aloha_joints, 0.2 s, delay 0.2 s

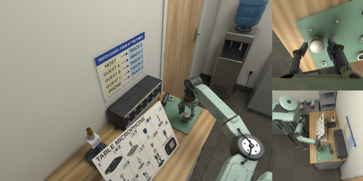R joints 88 104 -81 74 -78 102 -98, 610 -451 71, 0 0 -100, 100 -7 0, 62. Torso joints 602. Base. Camera 266 166 828, 62 -45 -64, -62 -78 -6
[1.534, 1.820, -1.416, 1.289, -1.369, 1.782, -1.707, 0.51, 0.602, 0.000, 0.000, 0.000]

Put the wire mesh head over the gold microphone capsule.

[1.552, 1.773, -1.446, 1.337, -1.400, 1.734, -1.689, 0.51, 0.602, 0.000, 0.000, 0.000]
